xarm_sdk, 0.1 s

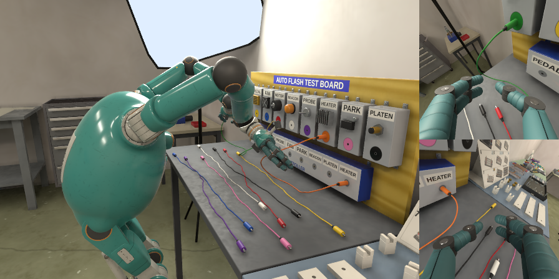R 478 -412 143, 31 -79 -53, -76 -54 36, 20, tips 0 -19 145, 12 18 146, -12 19 147. L 530 220 172, 29 80 -53, 78 -52 -35, 21, tips 0 19 145, 12 -18 146, -12 -18 146. Base. Camera -30 -1179 462, 30 92 -25, 95 -31 -2
right.set_servo_cartesian([477.9, -412.3, 142.9, 146.0, -50.1, -27.0])
right.set_gripper_position(138)
right.move_thumb(0.0, -19.3, 145.4)
right.move_index(11.5, 17.8, 146.2)
right.move_middle(-11.5, 18.7, 146.6)
left.set_servo_cartesian([530.3, 219.5, 172.0, -146.1, -50.6, 28.7])
left.set_gripper_position(139)
left.move_thumb(0.0, 19.4, 145.4)
left.move_index(11.5, -18.2, 146.2)
left.move_middle(-11.5, -18.5, 146.4)
base.move(0.0, 0.0, 0.0)

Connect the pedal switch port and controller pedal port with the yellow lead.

right.set_servo_cartesian([475.8, -463.0, 127.9, 146.0, -50.1, -34.0])
right.move_thumb(0.0, -19.6, 145.5)
right.move_index(11.5, 18.1, 146.3)
right.move_middle(-11.5, 18.5, 146.6)
left.set_servo_cartesian([518.4, 190.8, 137.0, -146.1, -50.6, 36.2])
left.set_gripper_position(142)
left.move_thumb(0.0, 19.6, 145.5)
left.move_index(11.5, -18.5, 146.3)
left.move_middle(-11.5, -19.3, 146.2)
base.move(0.2, 0.0, 0.0)
